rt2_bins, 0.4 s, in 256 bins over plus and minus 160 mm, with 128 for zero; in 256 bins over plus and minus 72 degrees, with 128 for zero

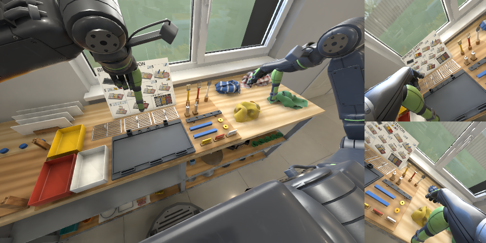R 373 -465 1093, 0 0 -100, 100 0 0, 96, tips 15 -12 123, 21 106 124, 4 106 125, -13 107 122, -28 104 102. L 427 -11 1147, 0 0 -100, -100 0 0, 70, tips 15 12 123, 15 -103 125, 6 -44 75, -10 -40 69, -21 -39 61. Base. Camera 95 -30 1370, 62 -23 -75, -35 -94 0

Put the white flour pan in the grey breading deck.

0 128 128 128 128 128 128 0 128 128 128 128 128 128 128 128 128 128 128 128 128 128 128 129 182 132 128 128 105 145 128 113 128 128 143 128 128 128 128 128 128 128 128 128 128 128 128 128
